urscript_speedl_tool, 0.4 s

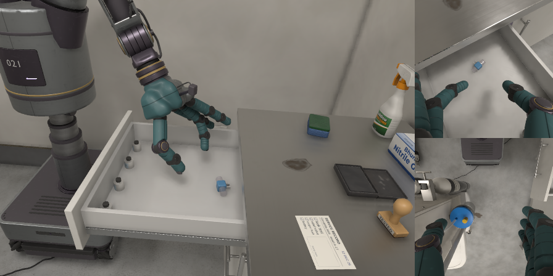R -681 233 462, 0 100 0, 100 0 -6, 202, tips 0 -119 232, 37 116 235, 0 116 235, -37 116 235. L -18 494 676, 46 85 -25, -54 5 -84, 95, tips 0 67 232, 37 -164 206, 0 -57 235, -37 -164 206. Camera 614, 3 55 84, 100 -6 0

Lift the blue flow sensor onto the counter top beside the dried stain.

speedl(in_tool([0.000, 0.001, 0.000, 0.00, 0.00, 0.00]), a=5) # right
rq_move(0) # right
set_thumb([0.000, 0.000, 0.000]) # right
set_index([0.000, 0.000, 0.000]) # right
set_middle([0.000, 0.000, 0.000]) # right
set_ring([0.000, 0.000, 0.000]) # right
speedl(in_tool([0.002, -0.023, 0.122, 0.14, 0.21, -0.43]), a=5) # left
rq_move(143) # left
set_thumb([0.000, -0.003, 0.000]) # left
set_index([0.000, 0.000, -0.001]) # left
set_middle([0.000, 0.001, 0.000]) # left
set_ring([0.000, 0.000, -0.001]) # left
